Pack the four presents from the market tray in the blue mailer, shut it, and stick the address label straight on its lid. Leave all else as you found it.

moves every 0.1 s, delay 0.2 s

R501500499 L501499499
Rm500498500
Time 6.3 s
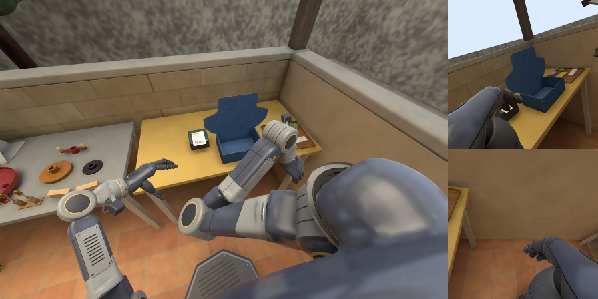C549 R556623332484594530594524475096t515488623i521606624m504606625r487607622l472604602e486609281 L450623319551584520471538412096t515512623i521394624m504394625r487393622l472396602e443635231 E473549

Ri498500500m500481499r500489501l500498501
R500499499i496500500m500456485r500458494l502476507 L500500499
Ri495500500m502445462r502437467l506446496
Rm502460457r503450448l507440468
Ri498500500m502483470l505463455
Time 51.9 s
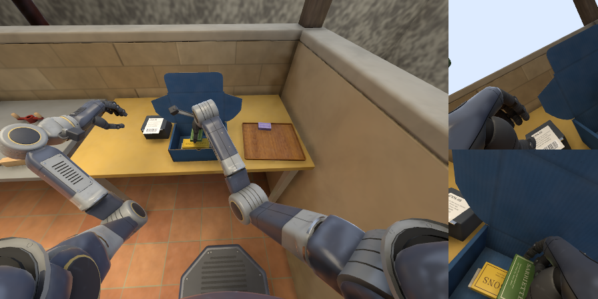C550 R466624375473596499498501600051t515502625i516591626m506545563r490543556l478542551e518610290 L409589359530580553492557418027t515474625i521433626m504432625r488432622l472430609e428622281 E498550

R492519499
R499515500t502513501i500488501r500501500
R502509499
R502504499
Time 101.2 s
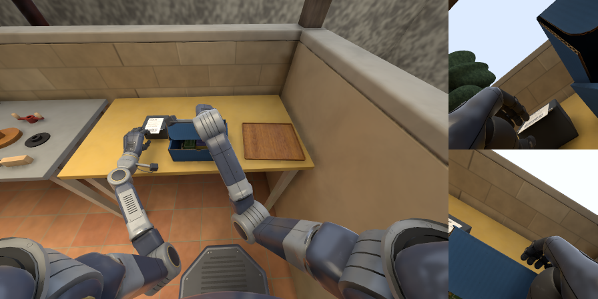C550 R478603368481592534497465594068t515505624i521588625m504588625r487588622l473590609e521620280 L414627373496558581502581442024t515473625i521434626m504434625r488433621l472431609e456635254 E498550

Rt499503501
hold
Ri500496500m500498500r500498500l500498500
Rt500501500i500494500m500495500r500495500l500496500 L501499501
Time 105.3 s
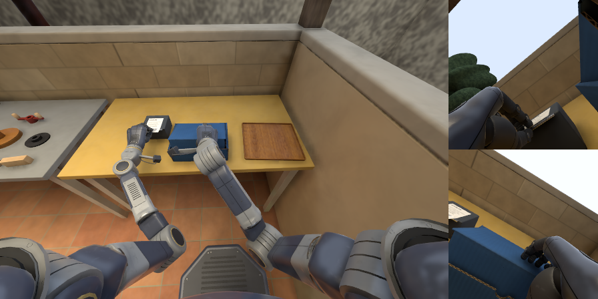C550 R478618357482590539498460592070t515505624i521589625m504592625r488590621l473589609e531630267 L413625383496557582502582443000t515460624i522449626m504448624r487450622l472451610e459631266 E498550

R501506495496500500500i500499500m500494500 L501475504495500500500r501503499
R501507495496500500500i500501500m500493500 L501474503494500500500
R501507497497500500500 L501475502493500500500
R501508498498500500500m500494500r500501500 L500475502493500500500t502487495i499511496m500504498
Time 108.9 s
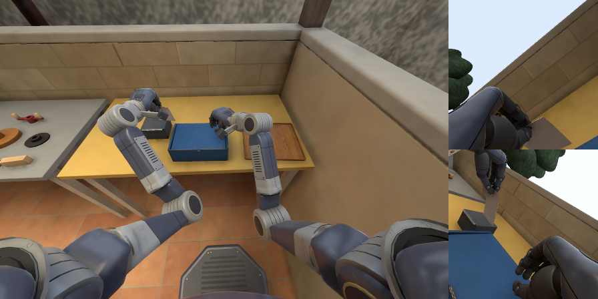C550 R494609373465589529444456570009t515534624i521558626m504558625r488559621l473561609e538625283 L441591380498581558502558419000t515459623i521449626m503447624r488455621l472451610e473618284 E498550

R515501517505483500500 L550505487504500500500
R515501517504484500500 L549506488505500500500
R513501515504486500500 L543506489505500500500
R510500511504489500500 L534505491504501500500
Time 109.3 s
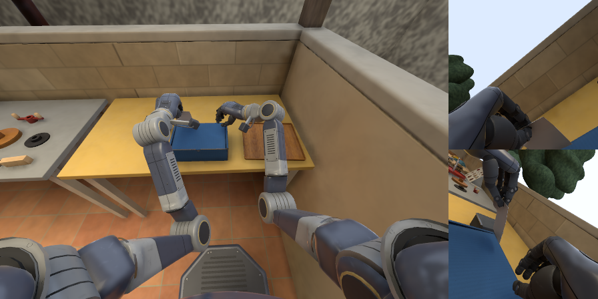C550 R500610381458587525429452551008t515535624i521558626m504558625r488559621l473561609e543619293 L463593374498577563502563423000t515459623i521449626m503447624r488455621l472451610e478624269 E498550

R507500507502493500500 L523503493503501500500
R503500503501496500500 L512502496
R501499501 L505500498
hold
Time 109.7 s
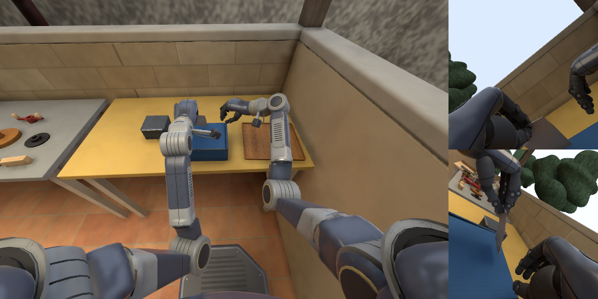C550 R503610385455586523423450539008t515535624i521558626m504558625r488559621l473561609e545614298 L474595372498574567501567426000t515459623i521449626m503447624r488455621l472451610e477627262 E498550

L500500499
hold
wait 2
R498500499 L498500499
hold
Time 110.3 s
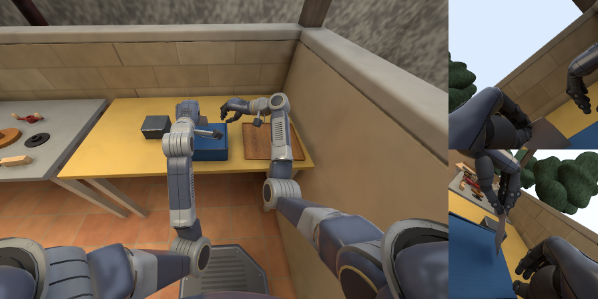C550 R504610385455586523423450539008t515535624i521558626m504558625r488559621l473561609e545614298 L475595372498575567501567425000t515459623i521449626m503447624r488455621l472451610e478627262 E498550

hold
hold
L499503497504500500500
L499507496508499500500
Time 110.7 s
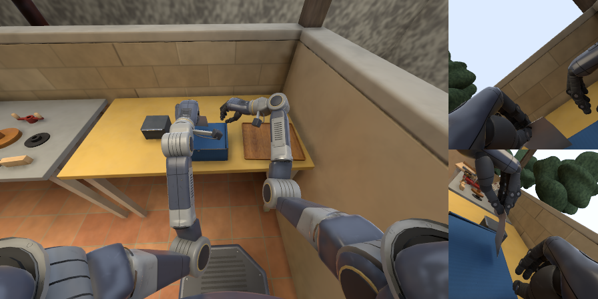C550 R503610385455586523423450539008t515535624i521558626m504558625r488559621l473561609e545614298 L474595372498575567501567425000t515459623i521449626m503447624r488455621l472451610e477627262 E498550

L498511495513499500500e480513472
L498514495516500500500
L499516495514500500500
L499517496511500500500
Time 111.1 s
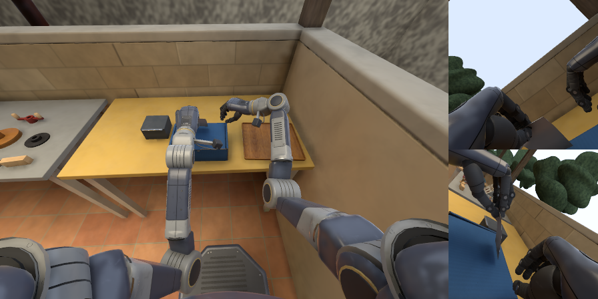C550 R503610385455586523423450539008t515535624i521558626m504558625r488559621l473561609e545614298 L473599371498561579502579439000t515459623i521449626m503447624r488455621l472451610e468633250 E498550

L500516497506501500500
L501516497
L500516496
L500517494
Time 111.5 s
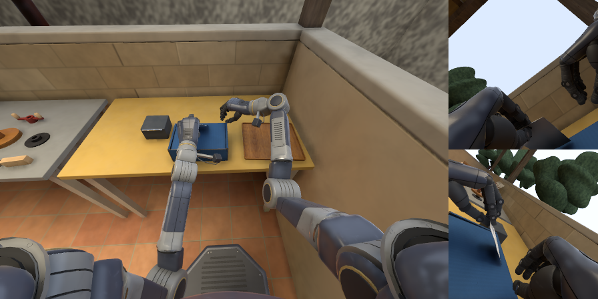C550 R503610385455586522423450539008t515535624i521558626m504558625r488559621l473561609e545614298 L473606370499553585501585447000t515459623i521449626m503447624r488455621l472451610e461635243 E498550

L500516492
L500516492
L500515491
L500514490
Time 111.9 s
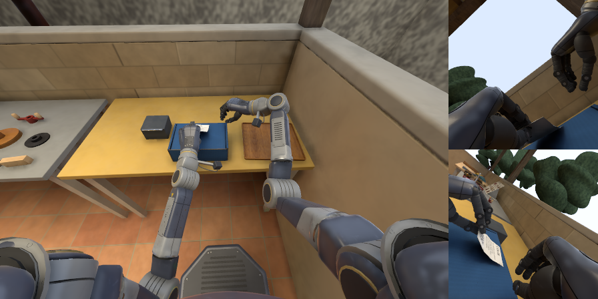C550 R503610385455586523423450539008t515535624i521558626m504558625r488559621l473561609e545614298 L473614367499553585501585447000t515459624i521449626m503447624r488455621l472451610e455636239 E498550

L500510492
L500507494
L500505496m501505498
R500500499 L500502498
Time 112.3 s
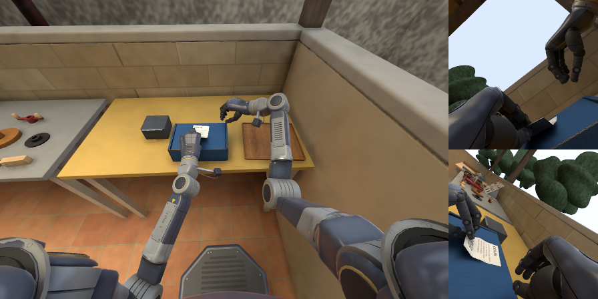C550 R503610385455586523423450539008t515535624i521558626m504558625r488559621l473561609e545614298 L474618364499553585501585447000t515459624i521449626m503447624r488454621l472451610e444636238 E498550

hold
hold
R492501499 Lt502490497i500508497m500503499
R482502500 Lt500497499i500503499m500501500
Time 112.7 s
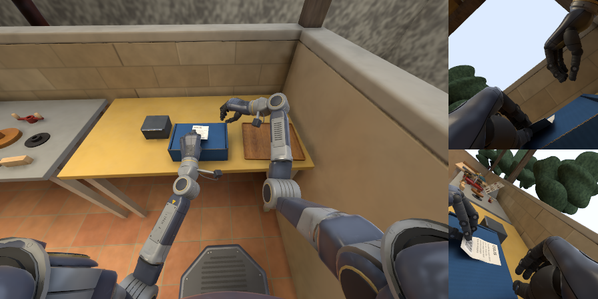C550 R503610385455586523423450539008t515535624i521558626m504558625r488559621l473561609e545614298 L474619364498553585501585447000t515459624i521450626m504448624r488454621l472451610e443636238 E498550

R469504501 Lt500501500i500499500m500499500r500499500l500499500
R460505501 L500499499t500502500i500498500m500498500r500497500l500497500
R457507501 Lt500503500i500496500m500496500r500496500l500496500
R459507501 L500498499t500504500i499495500m500495500r500495500l500495500
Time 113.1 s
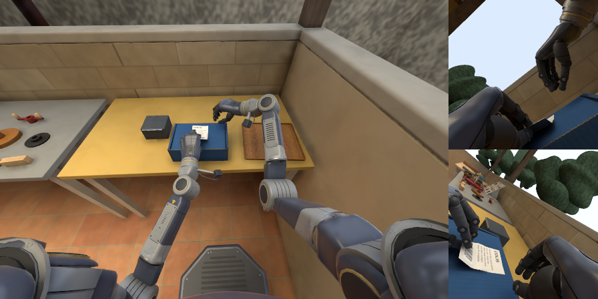C550 R490612386455587522423450539008t515535624i521558626m504558625r488559621l473561609e541614298 L474619364498553585501585447000t515461624i521448626m504447625r488452621l472450609e443636238 E498550

R465507500 Lt500509500i499490500m500493500r500490500l499486500
R473508500 L500498498t500509500i500492500l500489500
R481509499 Lt500508500m500496501r499491500
R488509499 Lt500505500l501497500
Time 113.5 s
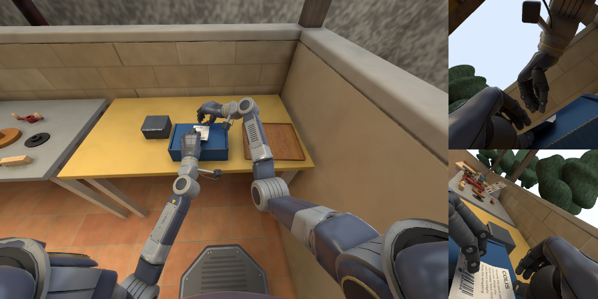C550 R475616387455587522423450539008t515535624i521558626m504558625r488559621l473561609e535612298 L474619364498553585501585447015t515469624i520439626m504439624r488443621l472438610e444636238 E498550

R494509499
R498508499 L501498498
R500505499 Lr500499500
R501505499 L500498499t500500501
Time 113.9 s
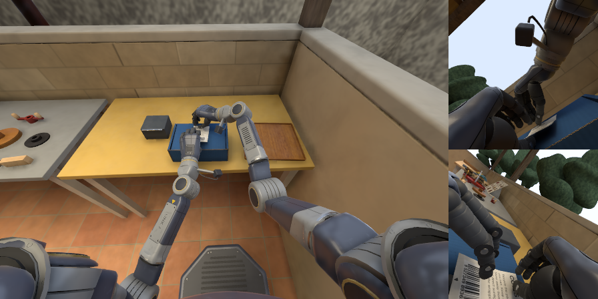C550 R471620387455586523423450539007t515537624i521558626m504558625r488559621l473561609e534613297 L474618364499553585501585447021t515473624i521438626m504438625r487438621l473435610e444636238 E498550

Rt499497501 Lt500499501
Rt499496501 L500499498499500500500t500498500
Rt499495502 L499499495497499500500t500497500
Rt499494502 L500499492494500500500
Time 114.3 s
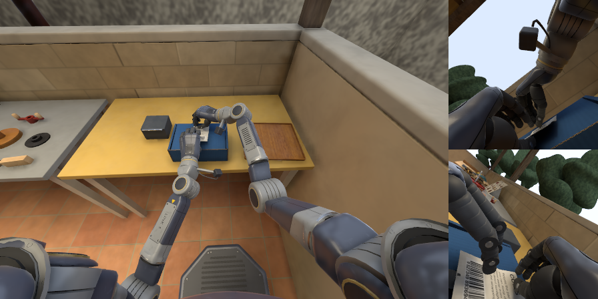C550 R471620387455586523423449539004t516539623i521558626m504558625r488559621l473561609e534613297 L473618364498554584501584446020t515473625i521438626m504438625r487437621l473435610e444636238 E498550

Rt498493502 L501498489492500500500t499498500
R500503498t497491502 L501497487492500500500
L501498487491500500500t500498500
Rt498490502 L501499489491500500500
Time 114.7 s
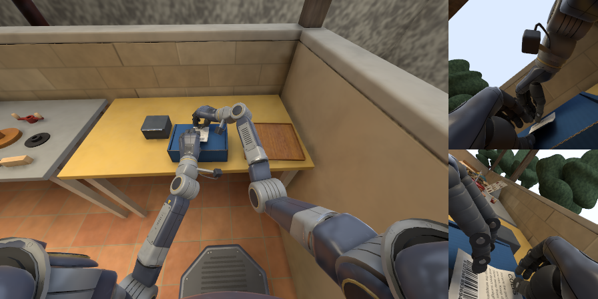C550 R471620387455586523423449539004t516539624i521558626m504558625r488559621l473561609e534613297 L473618360498562578502578438017t515470625i521438626m504438625r487437621l473435610e442636238 E498550

Rt498490502 L501500492493500500500
Rt498489502 L501500494495500500500
Rt497488502
L500499498
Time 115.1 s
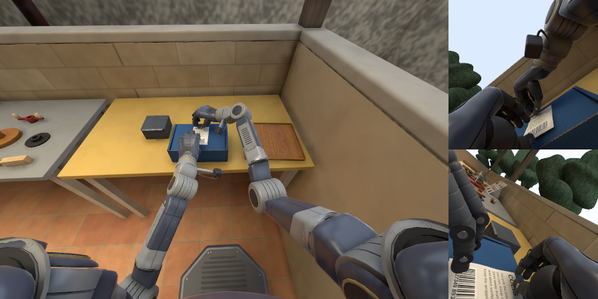C550 R471620387455586523423449539005t516539624i521558626m504558625r488559621l473561609e534613297 L474618356498571571502571429016t515469625i521438626m504438625r487437621l473435610e444636238 E498550

Rt497488502
Rt497487502
hold
Rt497487503
Rt497486503 L501500499
L502500499
Rt497486502
